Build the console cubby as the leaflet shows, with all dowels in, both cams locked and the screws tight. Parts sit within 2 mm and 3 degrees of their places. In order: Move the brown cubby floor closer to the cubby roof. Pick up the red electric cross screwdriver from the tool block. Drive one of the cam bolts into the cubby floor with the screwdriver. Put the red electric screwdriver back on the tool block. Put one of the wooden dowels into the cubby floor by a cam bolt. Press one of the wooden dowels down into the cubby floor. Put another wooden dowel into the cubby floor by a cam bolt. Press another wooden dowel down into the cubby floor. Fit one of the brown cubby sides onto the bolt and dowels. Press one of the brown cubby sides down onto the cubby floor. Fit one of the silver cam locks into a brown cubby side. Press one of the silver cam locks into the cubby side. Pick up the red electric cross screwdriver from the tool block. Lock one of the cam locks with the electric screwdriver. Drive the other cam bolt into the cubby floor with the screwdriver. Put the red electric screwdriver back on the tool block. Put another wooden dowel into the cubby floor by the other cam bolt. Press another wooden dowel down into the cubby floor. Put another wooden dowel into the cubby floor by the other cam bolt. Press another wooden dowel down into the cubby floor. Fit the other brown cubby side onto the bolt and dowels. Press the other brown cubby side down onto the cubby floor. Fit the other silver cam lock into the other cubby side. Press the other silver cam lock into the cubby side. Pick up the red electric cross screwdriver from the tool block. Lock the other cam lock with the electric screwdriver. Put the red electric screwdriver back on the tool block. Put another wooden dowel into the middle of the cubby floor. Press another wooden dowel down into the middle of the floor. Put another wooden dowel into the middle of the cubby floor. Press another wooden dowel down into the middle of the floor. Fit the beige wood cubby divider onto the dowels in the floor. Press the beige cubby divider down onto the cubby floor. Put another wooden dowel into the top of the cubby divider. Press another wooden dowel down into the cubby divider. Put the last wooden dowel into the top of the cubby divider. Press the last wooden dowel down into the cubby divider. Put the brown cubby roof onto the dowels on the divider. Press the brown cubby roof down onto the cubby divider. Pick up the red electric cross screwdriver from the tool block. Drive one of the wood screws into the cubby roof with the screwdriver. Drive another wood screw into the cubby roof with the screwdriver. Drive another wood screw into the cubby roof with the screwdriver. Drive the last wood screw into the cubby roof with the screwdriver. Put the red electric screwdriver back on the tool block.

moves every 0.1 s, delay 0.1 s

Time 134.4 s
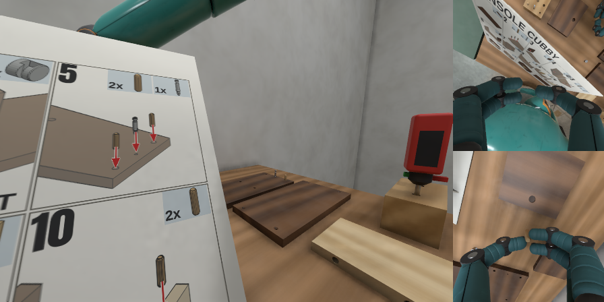C508 R446524322499600500414499552002t500489629i512509631m488509630e512433319 L452462248500600500547500588017t500518630i512484630m488484630e389423213

R500500501
Rt500500501
hold
B500499500
B500496500
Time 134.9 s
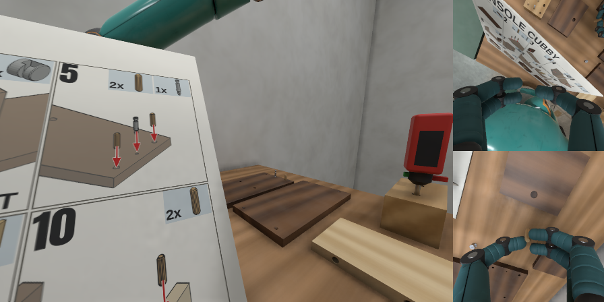C508 R447524323500600500414500551003t500488629i512509631m488509630e513433320 L452462248500600500547500588017t500518630i512484630m488484630e389423213

B500492500
B500488500
B500483500
B500479500
Rt500501499 B500476501
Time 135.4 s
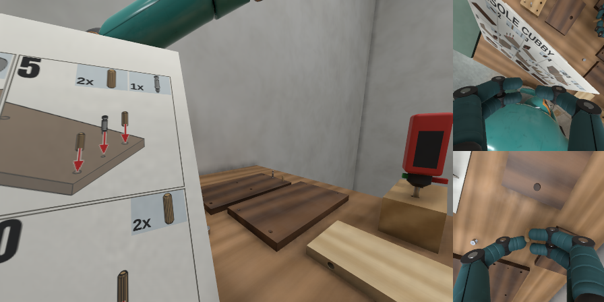C508 R447524323500600500414500551003t500488630i512509631m488509630e513433320 L452462248500600500547500588017t500518630i512484630m488484630e389423213

B500473501
B500471500
B500468500
B500466500
B500464500
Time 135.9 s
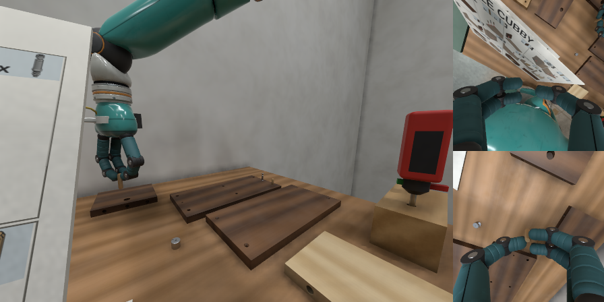C508 R447524323500600500414500551002t500489629i512509631m488509630e513433320 L452462248500600500547500588017t500518630i512484630m488484630e389423213

B501463500
B501463501
B500463501
B500463500
B500464500
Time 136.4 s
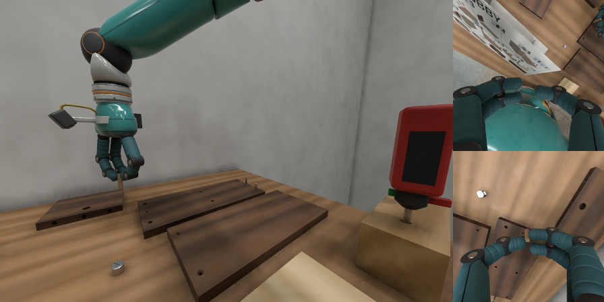C508 R447524323500600500414500551002t500489629i512509631m488509630e513433319 L452462248500600500547500588017t500518630i512484630m488484630e389423213

B500465501
B500467501
B500469500
B500472500
B500475500
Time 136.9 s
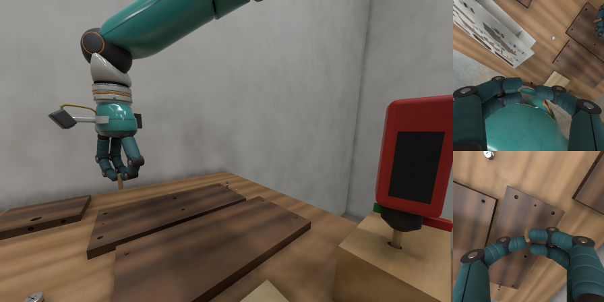C508 R447524323500600500414500551002t500489629i512509631m488509630e513433320 L452462248499600500547500588017t500518630i512484630m488484630e389423213

B500478500
B500482500
B500486500
B500490500
B500494500
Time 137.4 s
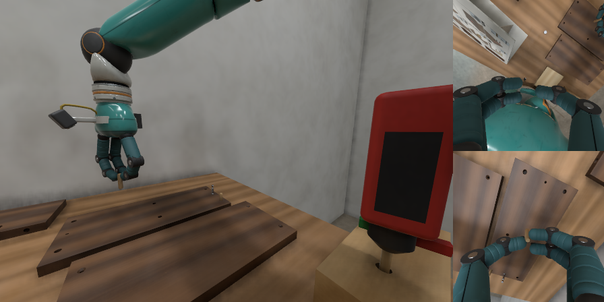C508 R447524323500600500414500551002t500489629i512509631m488509630e513433319 L452462248499600500547500588017t500518630i512484630m488484630e389423213

hold
hold
R504500504500498500500
R510500510500496500500
R518500520500492500500
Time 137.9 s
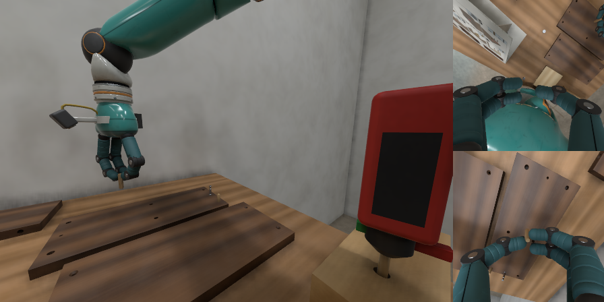C508 R447524324500600500413500550002t500489629i512509631m488509630e514433320 L452462248500600500547500588017t500518630i512484630m488484630e389423213

R526501528500488500500
R532502534499485500500e531503514
R536502538499484500500
R538503540500488500500
R539506541500493499500
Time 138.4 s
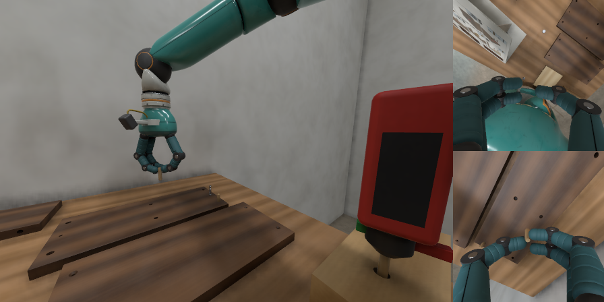C508 R462524340500600500404500529002t500489629i512509631m488509630e528435327 L452462248500600500547500588017t500518630i512484630m488484630e389423213

R538509540e527508508
R534513536e523508506
R525518526e514511506
R516523516
R507522506
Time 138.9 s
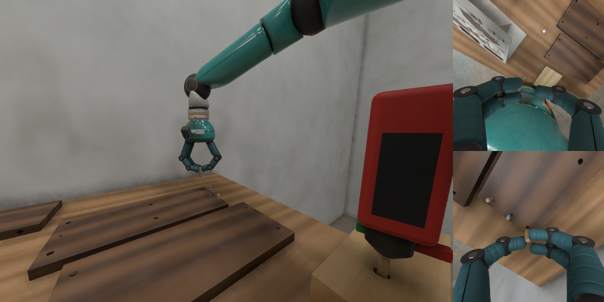C508 R481531359500600500403500523002t500489629i512509631m488509630e542441332 L452462248500600500547500588017t500518630i512484630m488484630e389423213

R502516501
R500508500
hold
hold
hold
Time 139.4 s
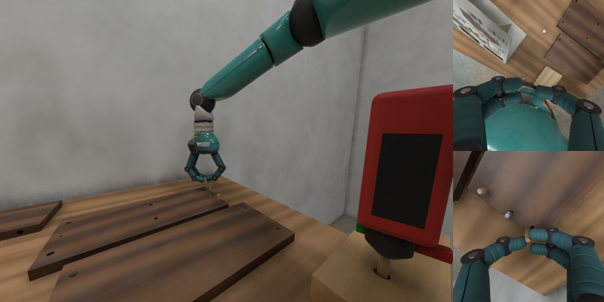C508 R483538361501600500403501523002t500489629i512509631m488509630e542445333 L452463248500600500547500588017t500518630i512484630m488484630e389423213

R496501501501500502500
R494503502501500503500
R496505502500500503500
R498505501
R499504500
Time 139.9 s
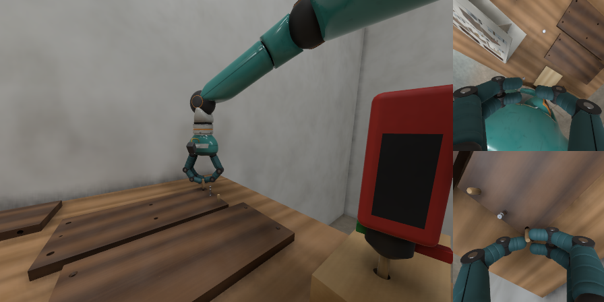C508 R481539362497600501403497523002t500489629i512509631m488509630e542446334 L452463248500600500547500588017t500518630i512484630m488484630e389423213

R499504500
R500504500
R501503500
R501504500
R500505500
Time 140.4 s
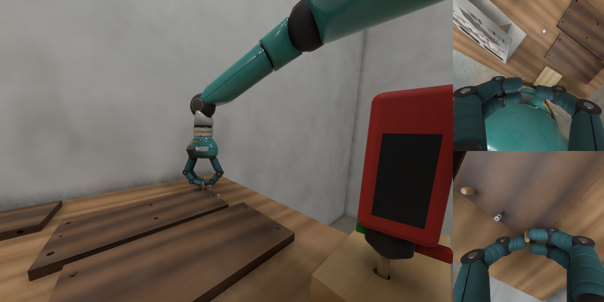C508 R481541362497600501403497523002t500489629i512508630m488509630e542447334 L452463248500600500547500588017t500518630i512484630m488484630e389423213

hold
hold
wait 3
Rt500498500i500502500m500502500
Rt500497500i500503500m500503500
Rt500496500i500505500m500505500
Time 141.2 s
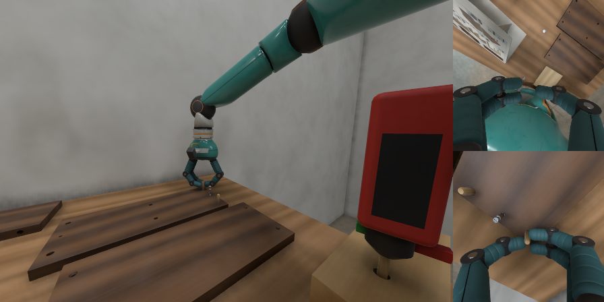C508 R481542362497600501403497523003t500488629i512509630m488509630e542448334 L452463248500600500547500588017t500518630i512484630m488484630e389423213

Rt500495500i500506500m500506500
Ri500505500
Rt500498500
hold
hold
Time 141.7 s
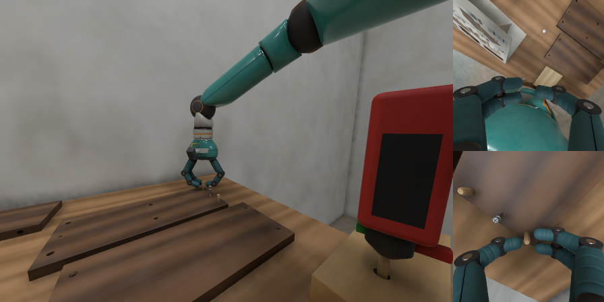C508 R481542362497600501403497523016t500482629i512516630m488516630e542448334 L452463248500600500547500588017t500518630i512484630m488484630e389423213

R500497500
R500492500500500499500
R499488500500500498500
R496487500500500498500e492492497
R492490499499500498500
R488497498
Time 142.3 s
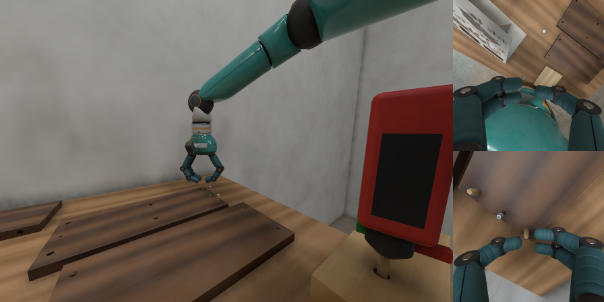C508 R480538362499600501403499523016t500482629i512516630m488516630e540445333 L452463248500600500547500588017t500518630i512484630m488484630e389423213

R489503498500500500500
R495507500
R499508500
R500508500
R500510500
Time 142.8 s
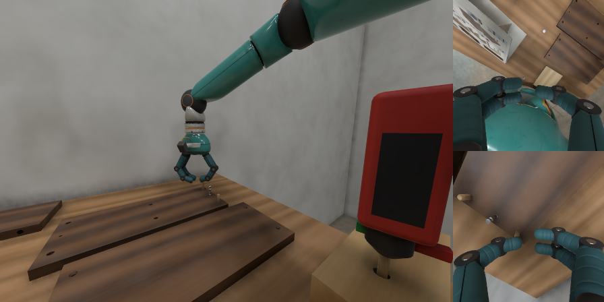C508 R476538361500600500403500523016t500483628i512516630m488516630e536446333 L452462248499600500547500588017t500518630i512484630m488484630e389423213

R500511500t500499502
R499511500t500499503
R499512500t500499504
R499513500t500499505
R499513500t500499506
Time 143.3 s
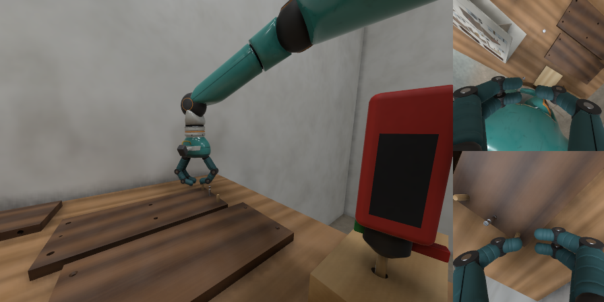C508 R476540361500600500403500523015t500483626i512516630m488516630e536448334 L452463248499600500547500588017t500518630i512484630m488484630e389423213

R499513500
Rt500498507
Rt500497508
hold
Rt500496509
Rt500496509
Rt500496509
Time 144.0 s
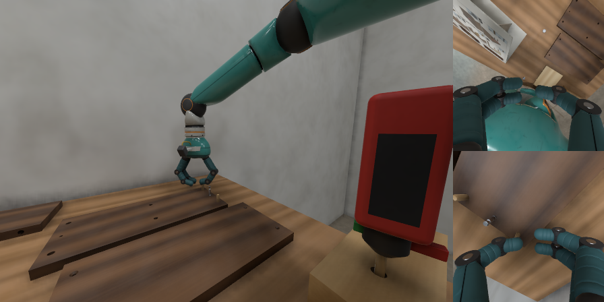C508 R476541362500600500403500523015t500484627i512516630m488516630e535448334 L452463248499600500547500588017t500518630i512484630m488484630e389424213

R499511500
R499505500t500495509
R500496500500499501500
R500487500500497501500e505491498
R498481500500490501500t500496503e504489497
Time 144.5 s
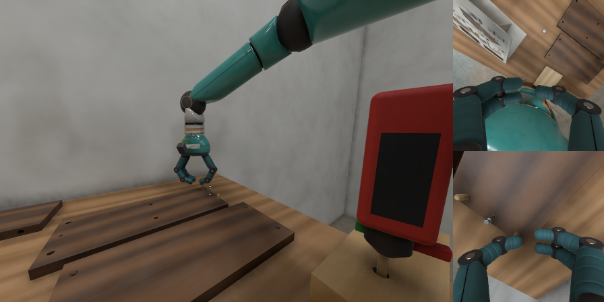C508 R476539361500600500402500522016t500482634i512516630m488516630e536447333 L452462248500600500547500588017t500518630i512484630m488484630e389423213

R492481498500480501500t500501496
R487486497499473500500t500503493
R483490498499470499500
R481492498500470500500e486502498
R480493497500470500500
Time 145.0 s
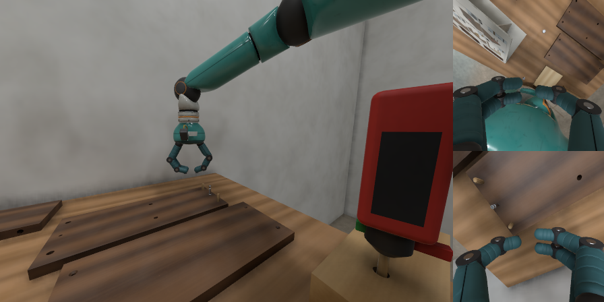C508 R471530360500600500401500484017t500482631i512516630m488516630e535445333 L452462248499600500547500588017t500518630i512484630m488484630e389423213

R479493496500469500500
R479495496500469500500
R480496497500471500500
R481496498500473500500e483504496
R485497498500478500500
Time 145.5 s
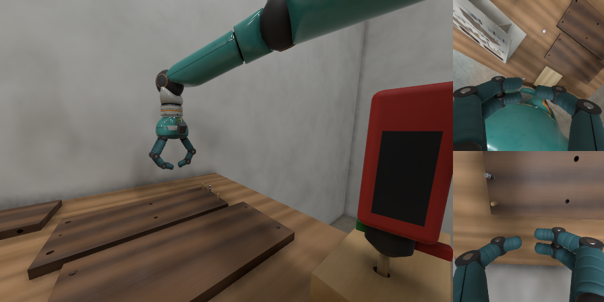C508 R460526359500600500426500433016t500482630i512516630m488516630e526448332 L452462248499600500547500588017t500518630i512484630m488484630e389423213

R490498498500486500500
R495500499500493500500
R498500500500497500500
hold
hold
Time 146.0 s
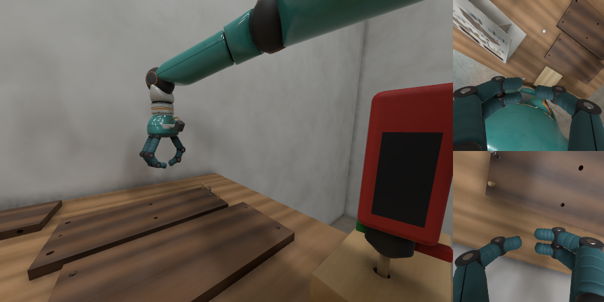C508 R455525358500600500445500417016t500482630i512516630m488516630e522449330 L452462248499600500547500588017t500518630i512484630m488484630e389423213

hold
B500502500
B500506500
B500512500
B500517500
B501521499
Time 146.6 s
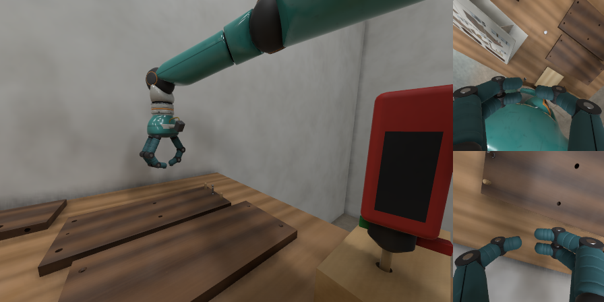C508 R455526358500600500444500417016t500482630i512516630m488516630e522450331 L452462248499600500547500588017t500518630i512484630m488484630e389423213

B501524499
B500527500
B500531500
B501533499
B501535499
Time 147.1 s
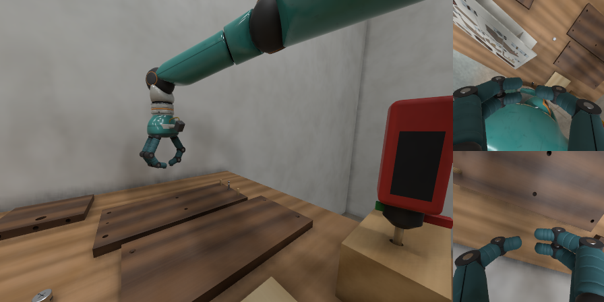C508 R455525358500600500444500417016t500482630i512516630m488516630e523450331 L452462248499600500547500588017t500518630i512484630m488484630e390423214

B500536499
B500537499
B501537500
B501536500
B501534499
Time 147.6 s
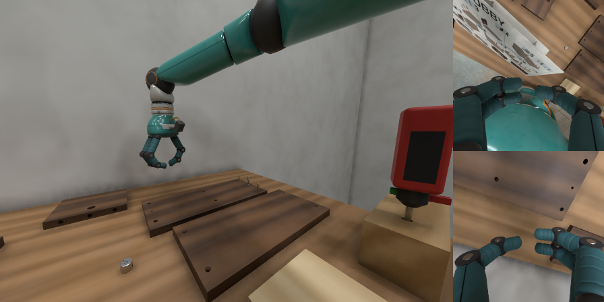C508 R455525358500600500444500417016t500482630i512516630m488516630e524450332 L452462248499600500547500588017t500518630i512484630m488484630e391423214

B501532499
B500530499
R500500500 B500527500
B500523500
B500519500
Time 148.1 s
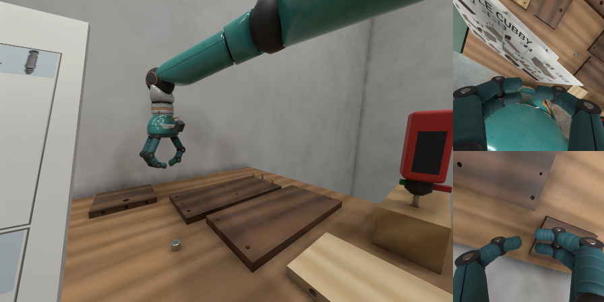C508 R455525358500600500444500417016t500482630i512516630m488516630e523450331 L452462248500600500547500588017t500518630i512484630m488484630e390423214

B500515499
B501511499
B501506500
hold
hold
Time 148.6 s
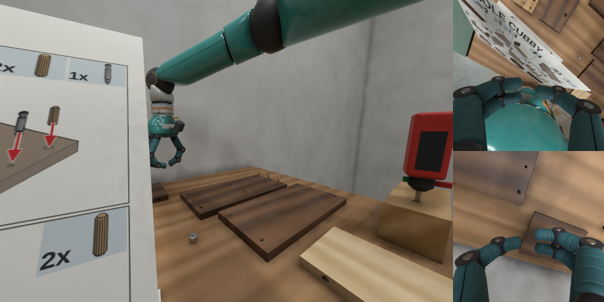C508 R455526358500600500444500417016t500482630i512516630m488516630e522450330 L452462248500600500547500588017t500518630i512484630m488484630e389423213

hold
hold
hold
hold
hold
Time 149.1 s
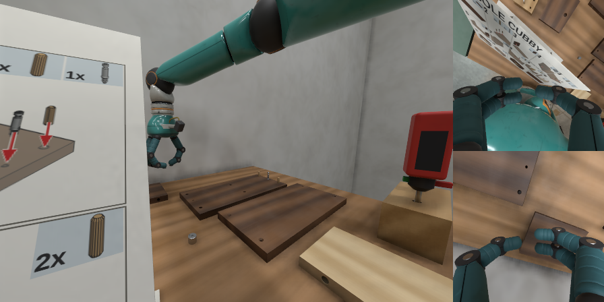C508 R455526358500600500444500417016t500482630i512516630m488516630e522450330 L452462248500600500547500588017t500518630i512484630m488484630e389423213

hold
Rt500495506i500506506m500506506
Rt500480514i500522515m500522515
Rt500461517i500543517m500543517
Rt500453509i500547509m500547509
Rt500467502i500531501m500531501
Rt500480497i500518497m500518497
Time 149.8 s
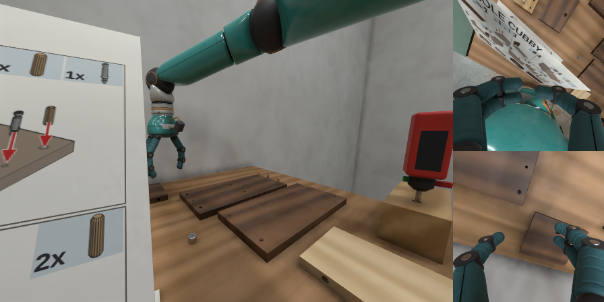C508 R455526358500600500444500417094t500445648i512556649m488556649e522450330 L452462248500600500547500588017t500518630i512484630m488484630e389423213

hold
Rt500496499
hold
Ri500501500
R497500500500496500500
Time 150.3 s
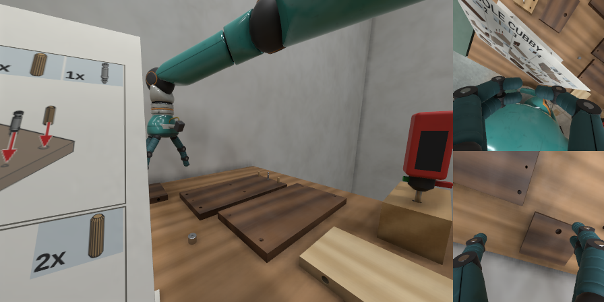C508 R455526358500600500444500417126t500425645i512574646m488574646e522450330 L452462248500600500547500588017t500518630i512484630m488484630e389423213

R494499499500492500500
R489498498500485500500
R484497497500477500500
R480497497500471500500
R478498497500469500500e477508492
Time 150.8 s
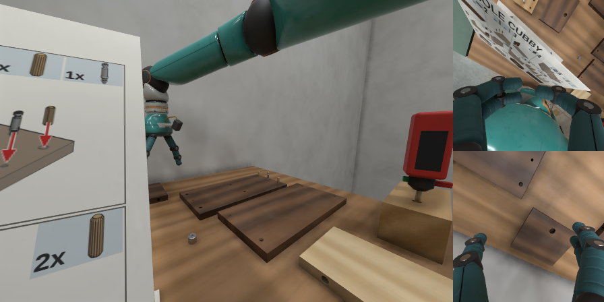C508 R450525357500600500465500406126t500425645i512575646m488574646e518452329 L452462248499600500547500588017t500518630i512484630m488484630e389423213

R477499496500468500500e476508490
R477499496500467500500e476510489
R479502496500468500500e476512489
R481506496500469500500e477514489
R486509497500472500500e483512491
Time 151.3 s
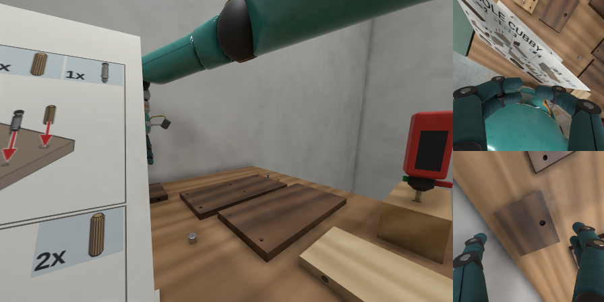C508 R438524355500600500525500403126t500425645i512575646m488574646e505457324 L452462248499600500547500588017t500518630i512484630m488484630e389423213

R491514499500478500500
R496517500500487500500
R499516500
R500511500
hold
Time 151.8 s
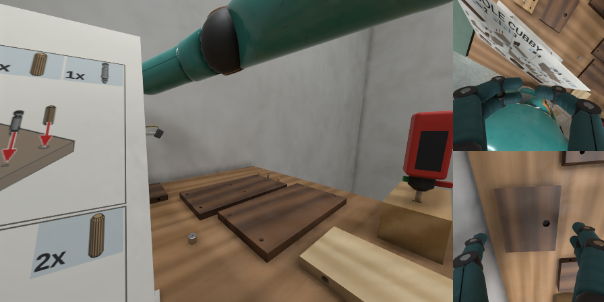C508 R434531355500600500555500417126t500425645i512575646m488574646e500464321 L452462248499600500547500588017t500518630i512484630m488484630e389423213

hold
hold
R501504500
R502508500
R502512500500501500500
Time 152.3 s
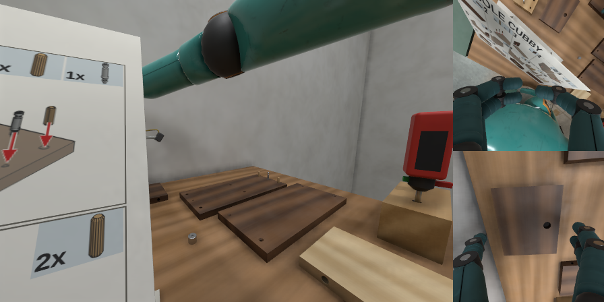C508 R434534354500600500555500417126t500425645i512575646m488574646e500465321 L452462248500600500547500588017t500518630i512484630m488484630e389423213

R501514500
R501515500
R500514500
R500512500
R500510500
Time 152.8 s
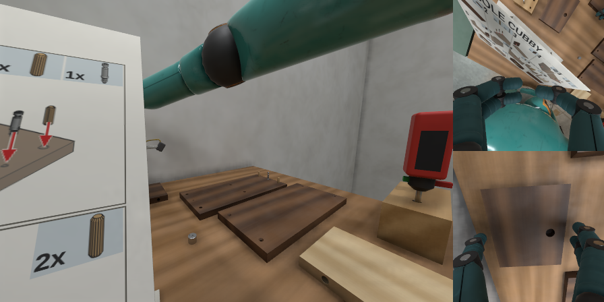C508 R435541354500600500554500416126t500425645i512575646m488574646e500469321 L452462248500600500547500588017t500518630i512484630m488484630e389423213

R500506500
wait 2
Rt500504500i500495500m500495500
Rt500505500i500494500m500494500
Rt500505500i500495500m500494500
Rt500504500i500495500m500495500
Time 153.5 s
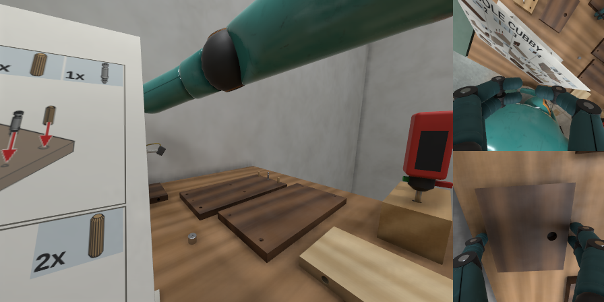C508 R435543354500600500554500416124t500428646i512570647m488569646e500471321 L452462248500600500547500588017t500518630i512484630m488484630e389423213

Rt500504500i500495500m500495500
Rt500501500i500495500m500499500
Rt500501501i500499501m500498501
Rt500505502i500497501m500495501
Rt500509503i500494502m500493502
hold
Rt500509501i500493501m500493501
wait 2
Rt500511503i500492502m500491502
R500499500t500519504i500486503m500485503
